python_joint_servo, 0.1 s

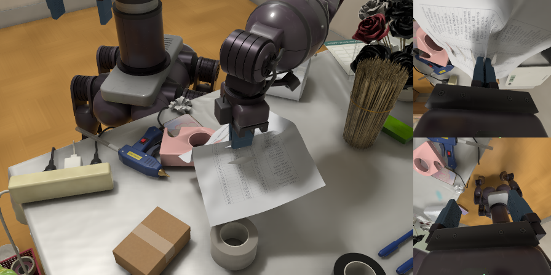R joints 110 32 -69 108 -87 94 -80, 522 87 299, 0 0 -100, 0 -100 0, 94. L joints 53 70 -25 90 74 -95 145, 674 446 162, 0 0 -100, 85 53 0, 2. Torso joints 154. Camera 1212 503 658, -72 -16 -68, -22 97 0
right.servo_j([1.920, 0.554, -1.207, 1.877, -1.519, 1.642, -1.404])
right.gripper.move(0.094)
left.servo_j([0.924, 1.226, -0.441, 1.570, 1.286, -1.655, 2.537])
left.gripper.move(0.002)
torso.move(0.154)

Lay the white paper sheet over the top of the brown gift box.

right.servo_j([1.919, 0.554, -1.207, 1.877, -1.518, 1.642, -1.404])
left.servo_j([1.064, 1.111, -0.507, 1.453, 1.221, -1.693, 2.542])
left.gripper.move(0.000)
